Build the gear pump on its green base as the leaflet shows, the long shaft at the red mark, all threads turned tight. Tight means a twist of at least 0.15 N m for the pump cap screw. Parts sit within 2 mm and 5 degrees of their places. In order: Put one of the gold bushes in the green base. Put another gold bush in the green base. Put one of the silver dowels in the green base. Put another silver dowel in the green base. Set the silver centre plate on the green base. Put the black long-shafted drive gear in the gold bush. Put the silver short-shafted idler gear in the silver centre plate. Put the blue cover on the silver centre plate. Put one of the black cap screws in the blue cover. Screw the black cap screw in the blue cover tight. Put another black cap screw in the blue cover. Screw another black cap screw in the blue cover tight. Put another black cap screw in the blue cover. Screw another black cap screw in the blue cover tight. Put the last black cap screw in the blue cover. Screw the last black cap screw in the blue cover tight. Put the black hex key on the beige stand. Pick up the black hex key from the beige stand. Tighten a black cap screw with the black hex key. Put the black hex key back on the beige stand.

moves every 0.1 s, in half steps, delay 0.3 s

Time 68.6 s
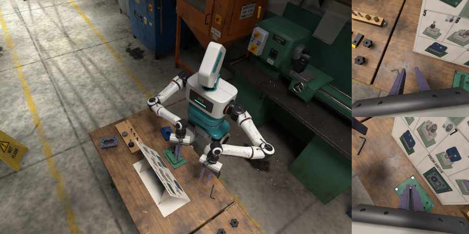C548 R514844461494595469401500517007e470794539 L553834413483594471414500551032e638782438

R500510500
R500510500
R500508500
hold
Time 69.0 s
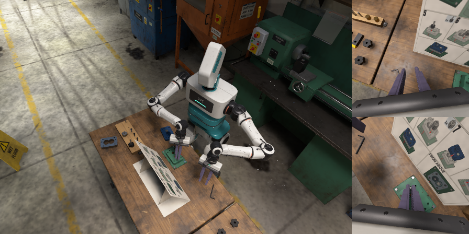C548 R514846461494595469401499517007e470795539 L553834413483594471414500551032e638782438

hold
R500502500502500501513
hold
hold
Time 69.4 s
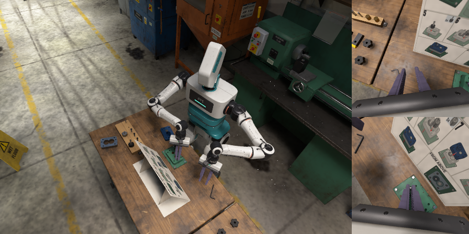C548 R514847461494595469401500517007e470796539 L553834413483594471414500551032e638782438

hold
hold
hold
hold
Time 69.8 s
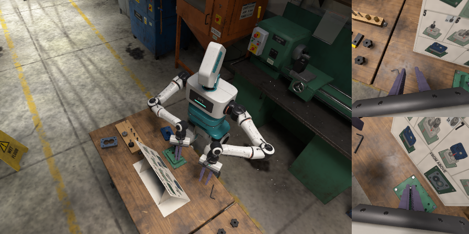C548 R514847461494595470401499517016e471796539 L553834413483594471414500551032e638782438

hold
R492472504
R483448513501504498500
R457452536501512498500
R428470559503520499510
R412484570503524499500
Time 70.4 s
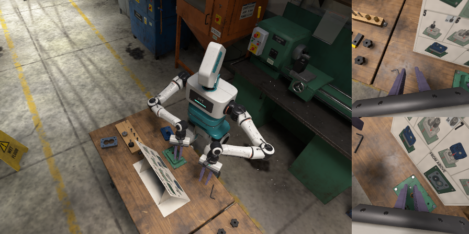C548 R513845462494595470401499517020e470795539 L553834413483594471414500551032e638782438

R406492575503526499500
R403498578504526499500
R403502578504528499500
R403504578503528499500
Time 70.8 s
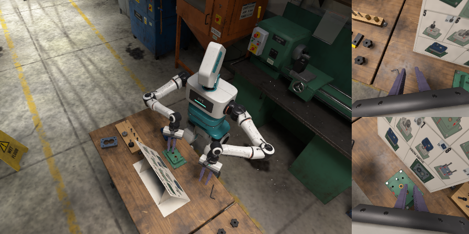C548 R499837473491595471405500530020e460792550 L553834413483594471414500551032e638782438

R403504578503526499500
R405504578504526501500
R405502578502528501500
R403502578502528501500
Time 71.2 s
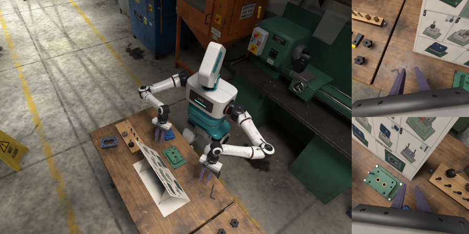C548 R478837490487596475413501549030e450793570 L553834413483594471414500551032e638782438

R403504578502526501500
R404504576501526503500
R404502576499528502500
R405504578499528502500
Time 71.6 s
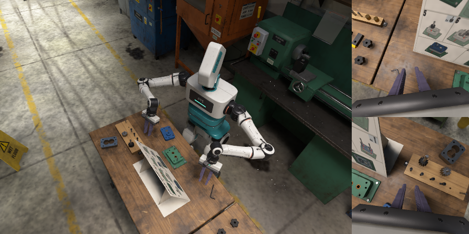C548 R456838508482596479425500566030e446792591 L553834413483594471414500551032e638782438

R406506577499526502500
R414508569499524504500
R425510562499520504500
R442512548499516502500
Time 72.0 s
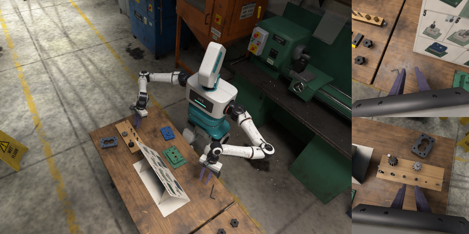C548 R435838525477596483440500580030e448790610 L553834413483594471414500551032e638782438

R458512533499512502500
R472520522499508502500
R481528515501506503500
R489532507
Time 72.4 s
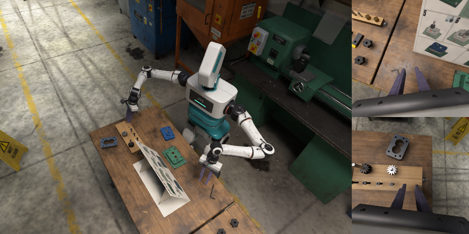C548 R418841539474595486454500589030e451788621 L553834413483594471414500551032e638782438

R497532501
R500518500
hold
R500500500
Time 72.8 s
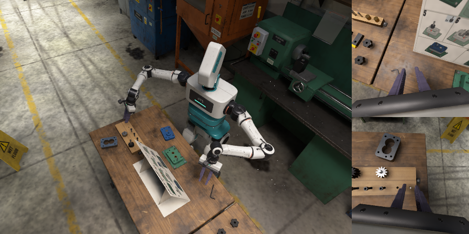C548 R413846543472595487458500591030e452789623 L553834413483594471414500551032e638782438

hold
R500502500
R502506501
R502508501498500499500
R502506501
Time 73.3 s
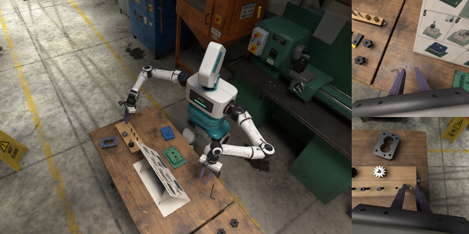C548 R413849543472595487458500591030e452790624 L553834413483594471414500551032e638782438

hold
hold
R500500500501500498470
hold
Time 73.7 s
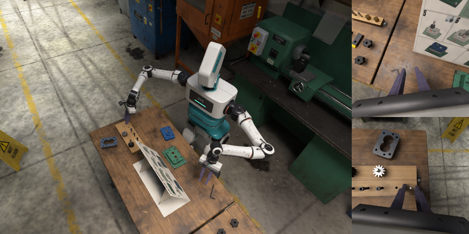C548 R414850543472595486458500591030e452790624 L553834413483594471414500551032e638782438

R500498500500500500500
hold
hold
hold
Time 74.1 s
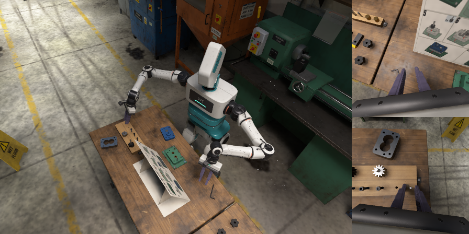C548 R414850543473595487458501591030e452790624 L553834413483594471414500551032e638782438

hold
hold
R500472500
R506444496500498500500
R530438478503490499500
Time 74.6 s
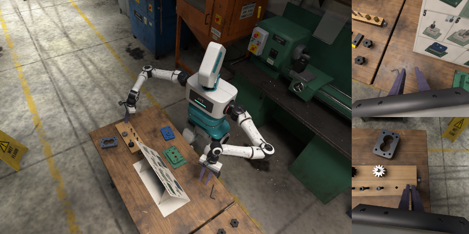C548 R414850543472595487458500591007e452790624 L553834413483594471414500551032e638782438

R560448457503480497500
R577464443503472499500
R591480435501468496500e484498451
R596490432501466496500
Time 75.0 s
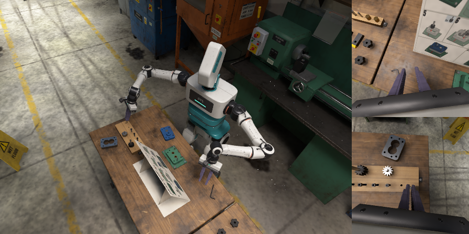C548 R418839540474595486453500588007e451788622 L553834413483594471414500551032e638782438

R598496431501466496500
R601500430501466498500
R601502430501466498500
R599502429501466498500
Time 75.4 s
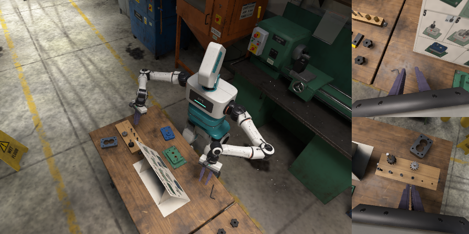C548 R439835525479596481433500574007e448788612 L553834413483594471414500551032e638783438

R599502429499464497500
R599502429496464499500
R598502431496466499500
R598504431498466499500
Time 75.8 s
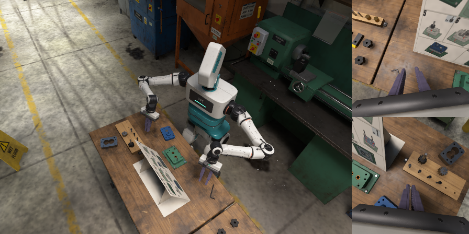C548 R461835509486596478416500554007e446791594 L553834413483594471414500551032e638783438

R596506432498466499500
R584508441496470501500
R569508451494476500500
R552510464496482501500
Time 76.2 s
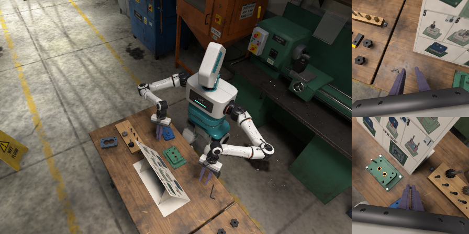C548 R483836494492596474404500529007e449793575 L553834413483594471414500551032e638783438

R538514474498488499500
R525520483498492499500
R514522490498494499500
R508514496
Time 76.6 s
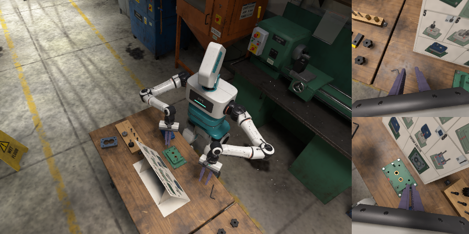C548 R497838484496595470401500512007e454795561 L553834413483594471414500551032e638783438

hold
R500500500
hold
hold
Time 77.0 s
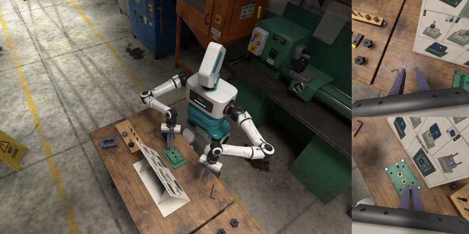C548 R500842482498595469400501509007e456797559 L553834413483594471414500551032e638783438

R500504500
R499510502
R499512502
R500510500
R500510500
R500510500
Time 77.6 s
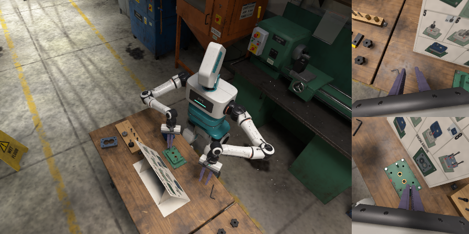C548 R500843482498595469400501509007e456798559 L553834413483594471414500551032e638783438

R500510500
R500510500
R500510500
R500508500
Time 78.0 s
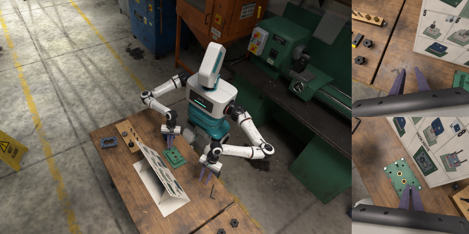C548 R500845482498595469400501509007e456799560 L553834413483594471414500551032e638783438

R500504500
hold
hold
R500502500500500500513
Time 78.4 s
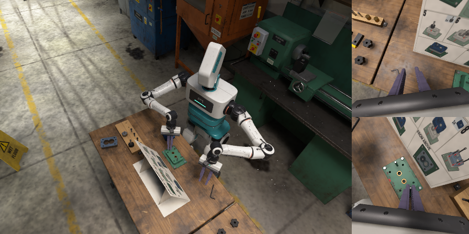C548 R500847482498595469400501509007e456800560 L553834413483594471414500551032e638783438

hold
hold
hold
hold
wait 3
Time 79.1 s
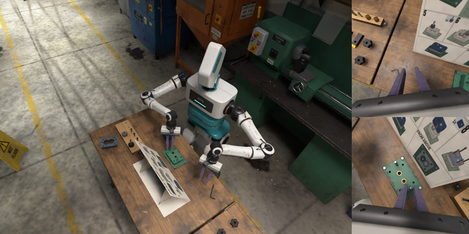C548 R500848482498595469400501509020e456800560 L553834413483594471414500551032e638783438

R496470501
R487440502500504500500
R457430509502514501500
R424434515503522499540
R399444520501528498540
R387456524503532499540
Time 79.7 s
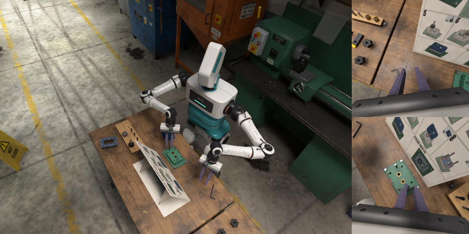C548 R498839482497595469401501512020e455797560 L553834413483594471414500551032e638783438

R381466524502536501540
R379476524500538500540
R377484523500538500540
R376490521501538503529
